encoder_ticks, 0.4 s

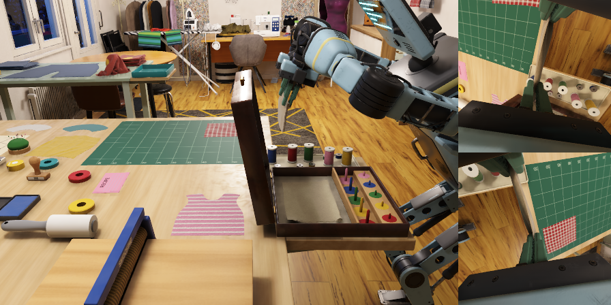R joints 148 16 -85 85 92 -97 -21, 570 -44 188, 35 -2 -94, 94 1 35, 2. L joints 144 21 -80 89 90 -100 -22, 565 73 186, 33 -1 -94, -94 0 -33, 7. Torso joints 295. Base. Camera 663 1241 523, 7 -92 -40, -100 -6 -3
3733,2227,1076,3012,3100,944,1806,2,3686,2290,1141,3065,3077,911,1801,7,295,0,0,2048

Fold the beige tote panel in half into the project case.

3733,2227,1075,3012,3100,944,1807,1,3686,2290,1141,3065,3078,910,1801,7,295,1,54,2048
